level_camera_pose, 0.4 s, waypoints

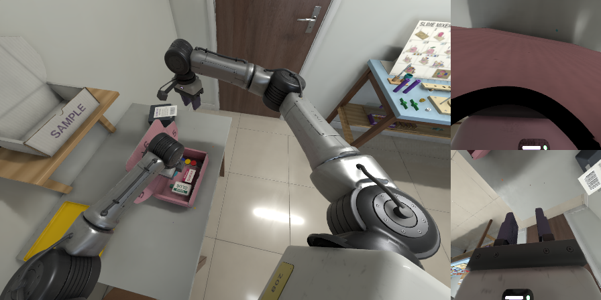R -132 412 470, 2 100 0, -84 2 54, 35. L -206 531 234, -23 97 6, 26 0 96, 44. Base. Camera 640, 0 85 52, 100 0 0
R467603368502600500416502554035 L448633309477597506526500596044 B500500500

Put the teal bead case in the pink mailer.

L449632316477597507526500597042
